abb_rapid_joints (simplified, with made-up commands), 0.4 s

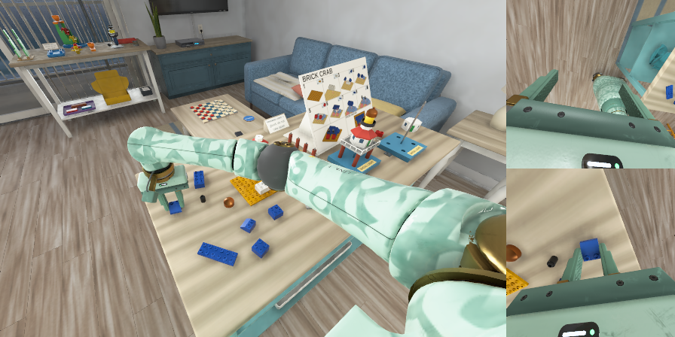R joints 83 8 -72 58 102 -112 -80, 613 -63 809, 0 0 -100, 28 96 0, 30. L joints 116 57 -81 84 -141 144 152, 534 382 1062, 0 0 -100, 0 -100 0, 110. Torso joints 238. Base. Camera 180 -46 1279, 62 -41 -67, -56 -83 0
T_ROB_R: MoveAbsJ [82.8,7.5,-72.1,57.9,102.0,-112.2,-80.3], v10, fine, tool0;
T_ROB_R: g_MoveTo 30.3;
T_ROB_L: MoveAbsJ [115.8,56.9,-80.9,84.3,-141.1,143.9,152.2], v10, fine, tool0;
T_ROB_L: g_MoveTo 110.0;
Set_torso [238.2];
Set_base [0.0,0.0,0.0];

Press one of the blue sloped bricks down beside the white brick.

T_ROB_R: MoveAbsJ [87.2,20.8,-74.7,74.9,113.0,-117.4,-53.7], v200, fine, tool0;
T_ROB_R: g_MoveTo 20.6;
